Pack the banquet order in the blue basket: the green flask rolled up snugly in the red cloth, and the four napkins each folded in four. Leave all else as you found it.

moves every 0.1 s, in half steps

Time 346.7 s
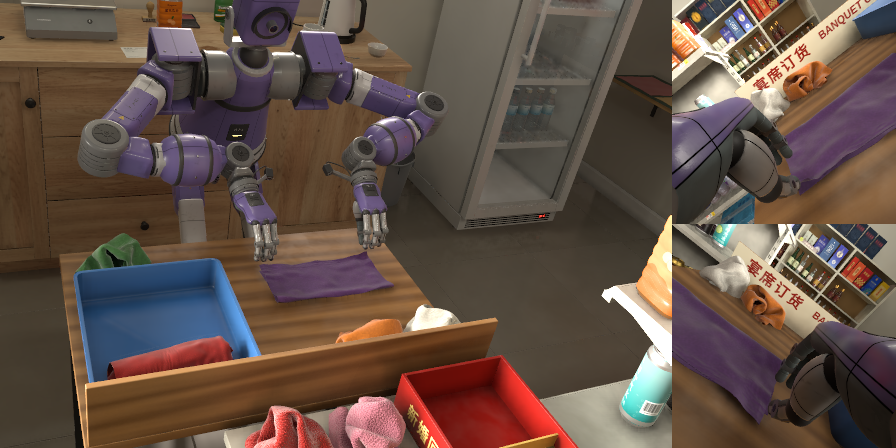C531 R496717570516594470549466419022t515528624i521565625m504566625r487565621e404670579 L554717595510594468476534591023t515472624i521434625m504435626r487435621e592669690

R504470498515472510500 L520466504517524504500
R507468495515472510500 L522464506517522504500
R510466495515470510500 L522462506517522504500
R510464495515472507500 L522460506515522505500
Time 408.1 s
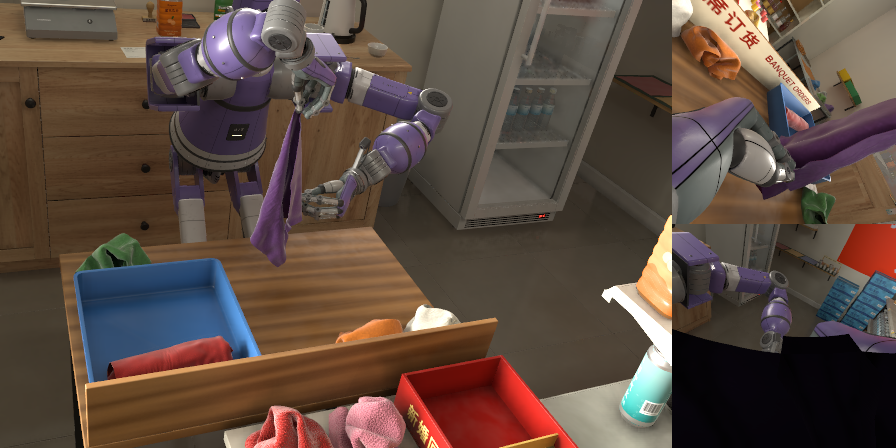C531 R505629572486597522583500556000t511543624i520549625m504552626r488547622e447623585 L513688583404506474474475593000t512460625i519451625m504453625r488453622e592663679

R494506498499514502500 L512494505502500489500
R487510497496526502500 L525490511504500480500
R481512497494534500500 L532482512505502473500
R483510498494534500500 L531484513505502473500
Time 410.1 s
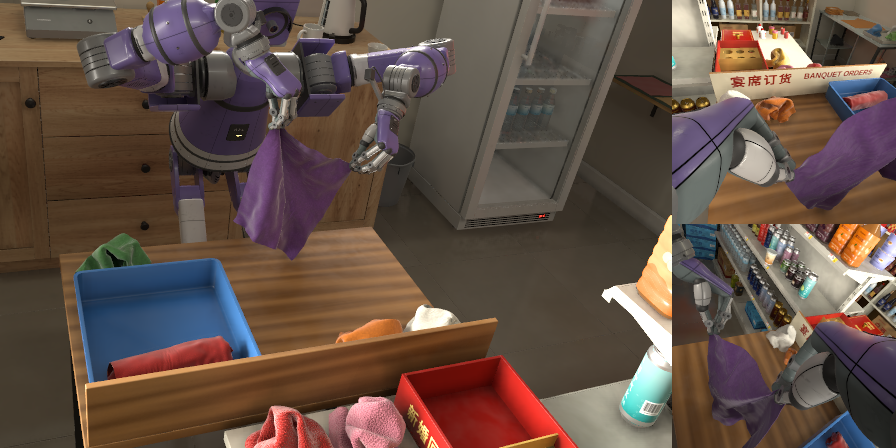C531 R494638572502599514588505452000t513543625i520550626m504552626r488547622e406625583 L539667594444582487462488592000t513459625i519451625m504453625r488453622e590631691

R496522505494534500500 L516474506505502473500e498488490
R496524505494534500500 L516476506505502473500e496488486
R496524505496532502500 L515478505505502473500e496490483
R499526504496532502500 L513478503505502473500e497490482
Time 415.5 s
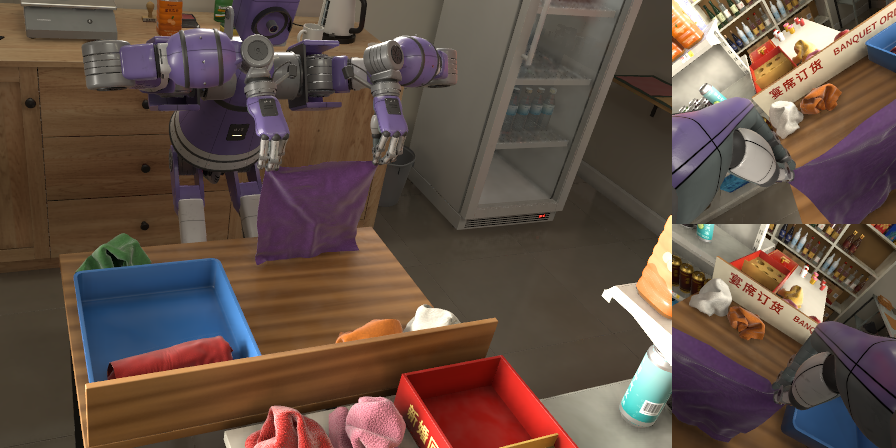C531 R495664572505600502537500407000t513542625i520551626m504551626r488547622e408627582 L551664595495600498462500593000t512459625i519452625m504453625r488453622e590634677

R513516466500500500500 L515516465
R515516458 L515514458
R518514455 L517512456
R520514456 L518514455
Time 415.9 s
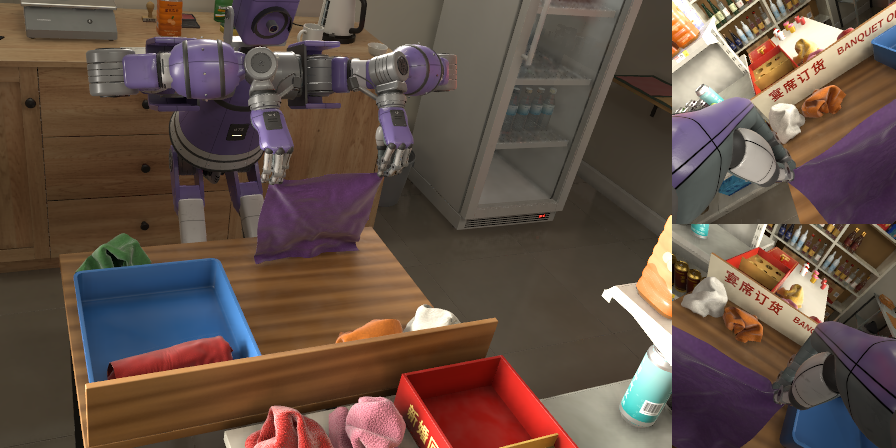C531 R498667564505600502537500407000t513542625i520551626m504551626r488547622e411630580 L554667587495600498462500593000t512459625i519452625m504453625r488453622e589635672

R518514458 L518516458
R516516461e514504496 L517518462
R514520462 L514520462
R513522464 L515522465
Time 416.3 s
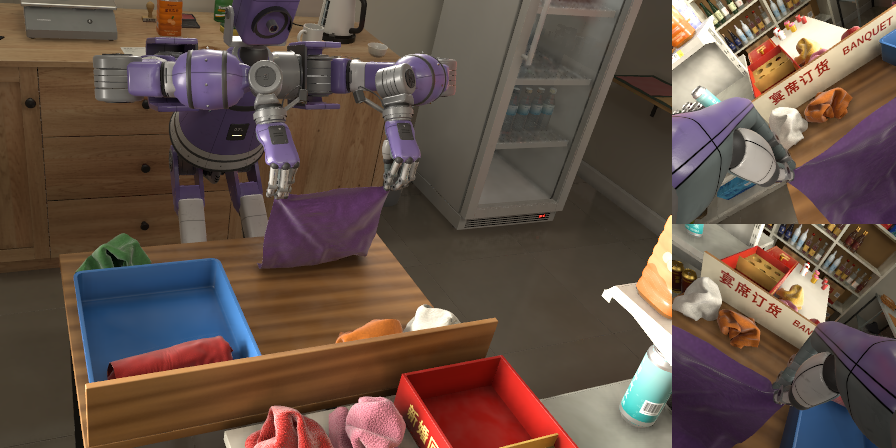C531 R501670556505600502538500407000t513542625i520551626m504551626r488547622e414632579 L557670578495600498463500593000t512459625i519452625m504453625r488453622e588636667

R513524464 L513524464
R516524463 L516524463
R515526465 L515524465e494504482
R515526465 L515526465
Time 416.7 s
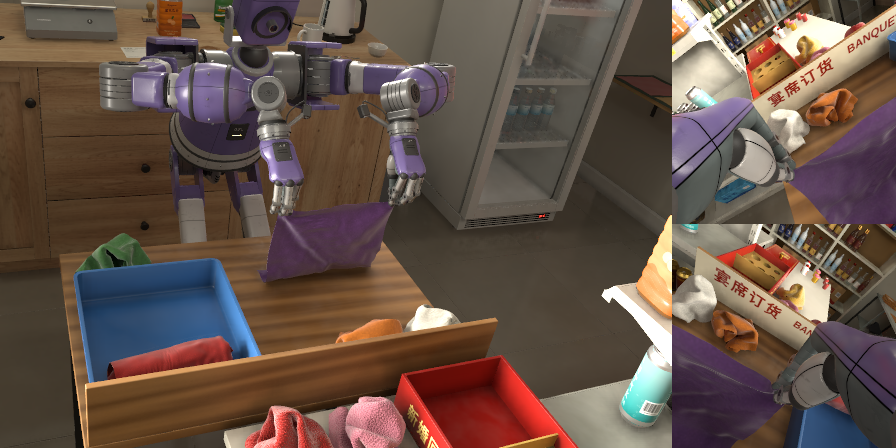C531 R504675548505600502538500407000t513542625i520551626m504551626r488547622e417635578 L560675571495600498463500593000t512459625i519452625m504453625r488453622e587638662

R513526466 L515524465
R513526466 L515528465
R513528466 L515528468
R513528466 L512526468
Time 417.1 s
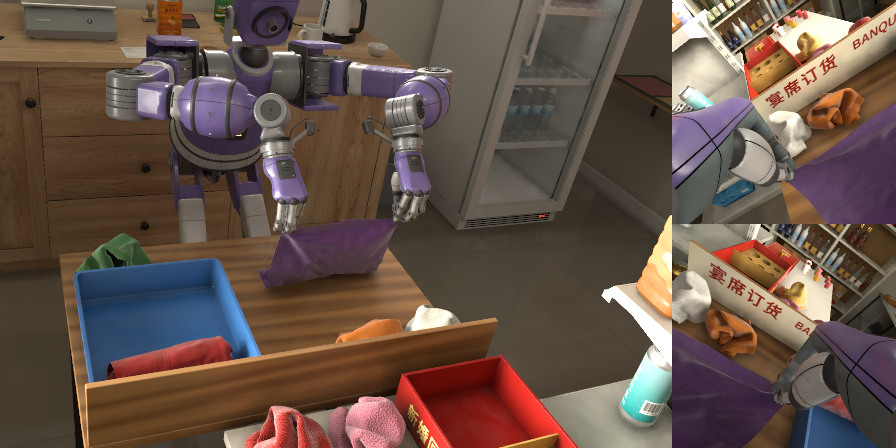C531 R507681541505600502537500407000t513542625i520551626m504551626r488547622e421639577 L563681564495600498463500593000t512459625i519452625m504453625r488453622e585640657

R513528466 L513528466
R515528465 L515528465
R515528465 L515528465
R515528465e524512497 L513528464
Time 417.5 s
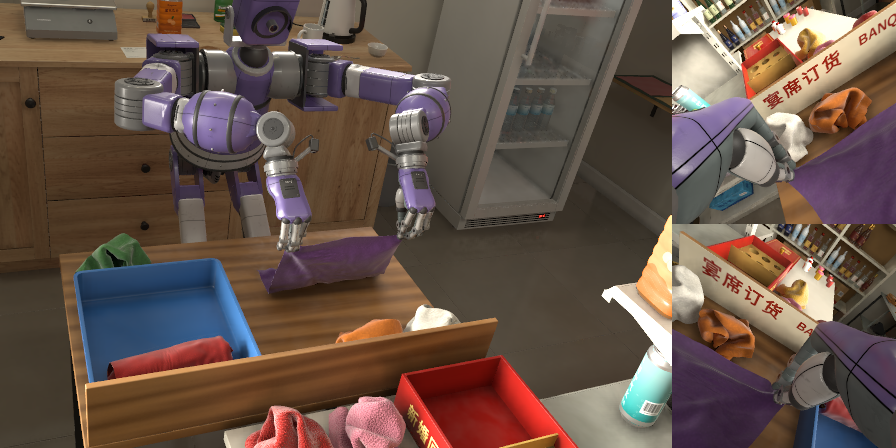C531 R510687534505600502538500407000t513542625i520551626m504551626r488547622e425643576 L566687557495600498463500593000t512459625i519452625m504453625r488453622e583643652

R515528465e523510498 L515530465e488508474
R513530466 L513530466
R512532471 L513530469
R511534472 L511532472
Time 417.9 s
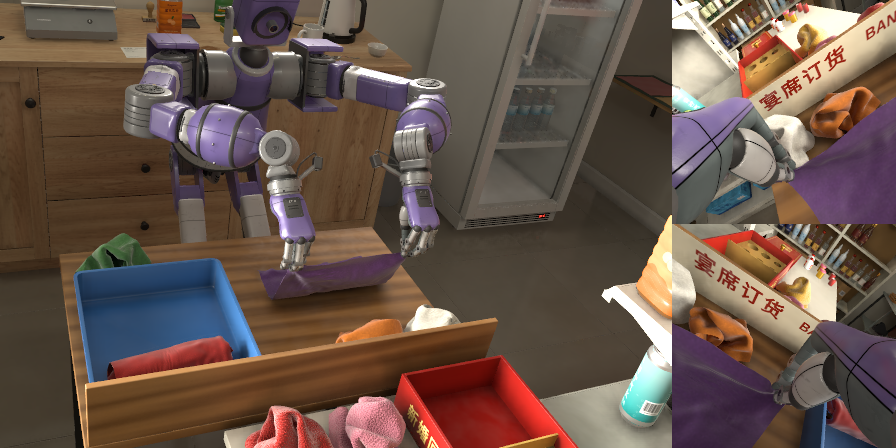C531 R513693527505600502538500407000t513542625i520551626m504551626r488547622e430645575 L569693550495600498463500593000t512459625i519452625m504453625r488453622e580645647

R510536477 L510534477
R507536480 L507536482
R506538487 L506540487
R504540490 L504542490
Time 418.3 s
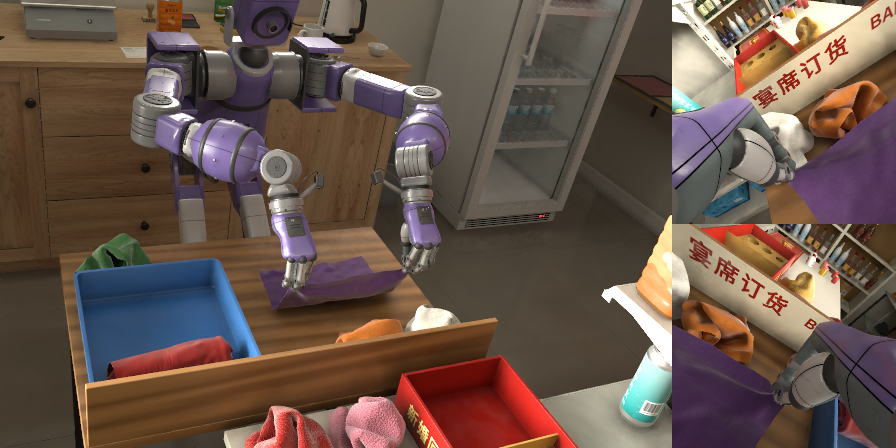C531 R514700523505600502538500407000t513542625i520551626m504551626r488547622e433650575 L571700546495600498463500593000t512459625i519452625m504453625r488453622e578650643

R502528494 L502528494
hold
hold
L500498500
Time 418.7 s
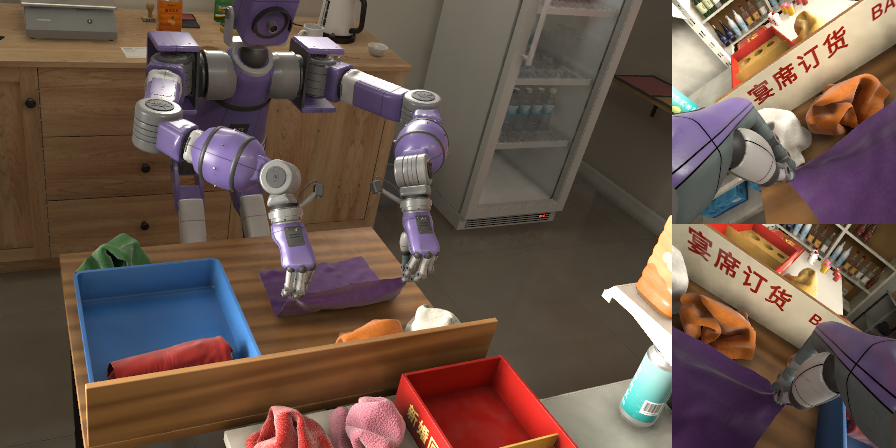C531 R515704522505600502538500407000t513542625i520551626m504551626r488547622e434652575 L571704545495600498463500593000t512459625i519452625m504453625r488453622e578651643

hold
hold
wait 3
R492492522496500499500 L490492523496500499500
R482484545493500496500e454482498 L482484545493500496500e530484545
